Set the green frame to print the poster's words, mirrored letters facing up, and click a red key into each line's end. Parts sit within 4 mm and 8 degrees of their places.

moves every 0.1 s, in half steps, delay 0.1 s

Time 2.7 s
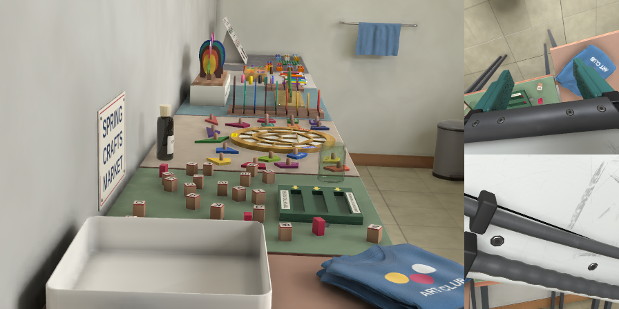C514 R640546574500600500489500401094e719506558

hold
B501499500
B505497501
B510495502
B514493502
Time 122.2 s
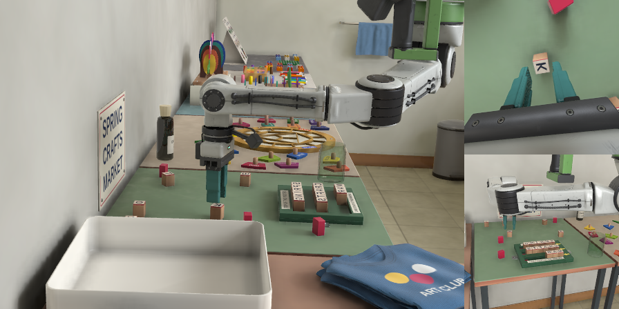C514 R494614622500600500474500403035e576555610

R502528499
R500532500
R500524500
R500514500
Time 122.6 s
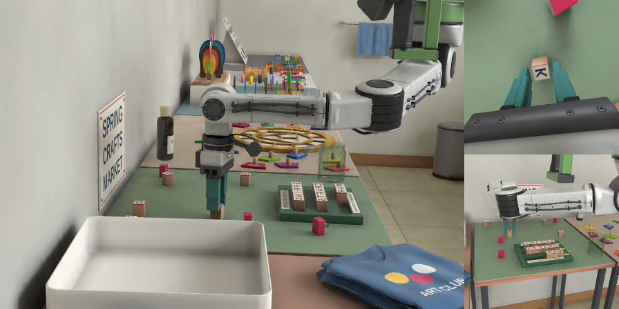C514 R495620622500600500474500403035e576557610

hold
hold
R501498502500500500465
R501500502
R500500500
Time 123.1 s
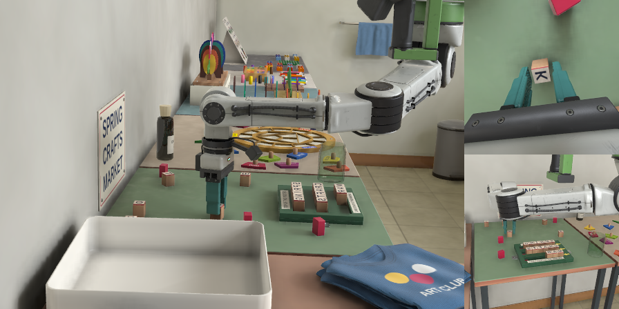C514 R495621622500600500474500403035e576559610

hold
hold
hold
hold
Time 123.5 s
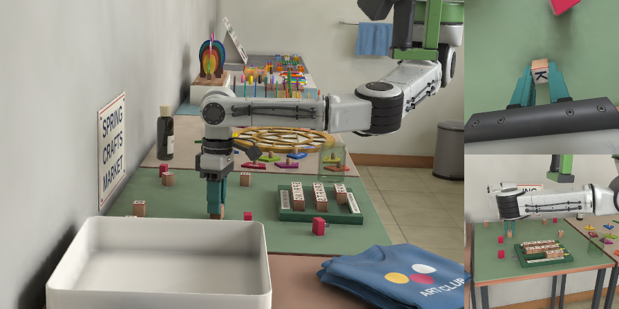C514 R495621622500600500474500403024e576559610

hold
R516474505500490500500
R538448511500474500500e532472478
R569440519500450500500
R597452527502430499500e580502466
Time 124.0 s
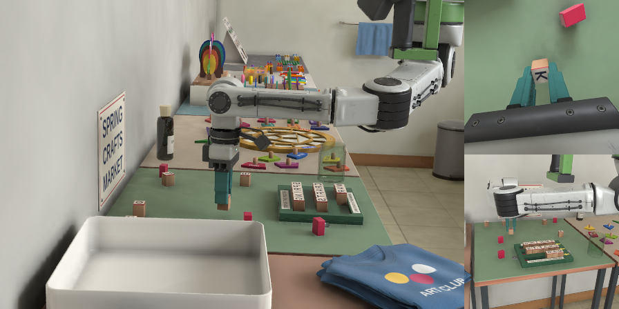C514 R500614624500600499487499401024e579556608

R617462532502418499500e594518468
R626472536502410499500e598516472
R629484537502408499500
R629492537502408499500e601514484
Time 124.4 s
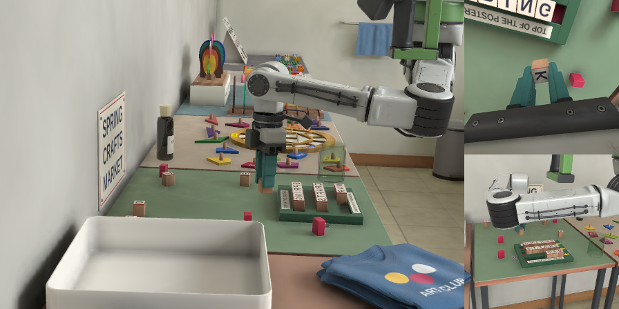C514 R524607631499600500546500411024e598557601

R627502538502406499500e599508490
R627510538501406497500e602486491
R624514536501412497500e601492498
R613512532502420499500e597510507
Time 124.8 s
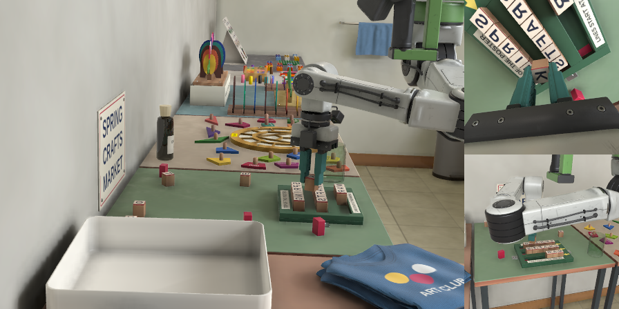C514 R551608639500600499591500459024e620558599

R584512525502440499500e574520510
R552510517502462499500e546514509
R525506509502480499500
hold
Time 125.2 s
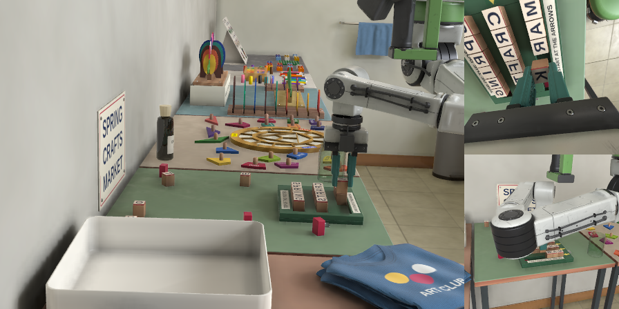C514 R566610643500600500600500496024e636560600

hold
hold
R500516500
R500532500
